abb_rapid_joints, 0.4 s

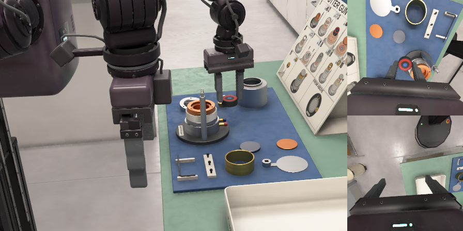R joints 14 136 -16 115 -72 41 109, 337 -466 314, 0 0 -100, 0 100 0, 110. L joints 110 28 -119 100 -68 14 -96, 481 119 127, 0 0 -100, -97 -23 0, 38. Torso joints 787. Base. Camera 426 -1080 672, -6 89 -44, 100 4 -7
T_ROB_R: MoveAbsJ [14.5,135.7,-15.6,115.0,-71.6,40.8,109.3], vmax, fine, tool0;
T_ROB_R: g_MoveTo 110.0;
T_ROB_L: MoveAbsJ [109.8,27.7,-119.1,100.5,-67.6,13.6,-95.7], vmax, fine, tool0;
T_ROB_L: g_MoveTo 38.4;
Set_torso [786.9];
Set_base [0.0,0.0,0.0];

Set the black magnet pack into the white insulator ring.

T_ROB_R: MoveAbsJ [14.4,135.5,-15.8,114.9,-71.4,40.6,109.3], vmax, fine, tool0;
T_ROB_L: MoveAbsJ [111.6,37.5,-119.6,115.3,-68.6,8.5,-91.8], vmax, fine, tool0;
T_ROB_L: g_MoveTo 28.8;
Set_torso [788.3];
